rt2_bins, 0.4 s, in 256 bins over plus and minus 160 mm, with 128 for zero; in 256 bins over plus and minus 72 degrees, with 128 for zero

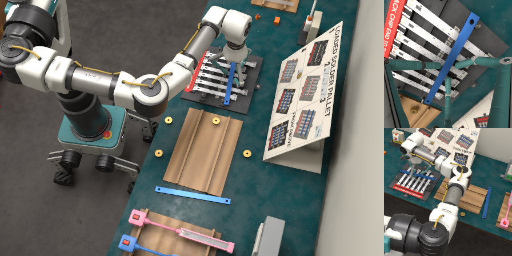R 648 65 2, 0 0 -100, 100 -9 0, 36, tips 0 -24 167, 21 12 167, -21 12 167. Base. Camera 674 -792 1253, -10 45 -89, 99 15 -4

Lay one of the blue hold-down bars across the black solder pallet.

0 128 125 125 128 128 131 201 128 127 128 128 128 128 128 128 128 128 128 128
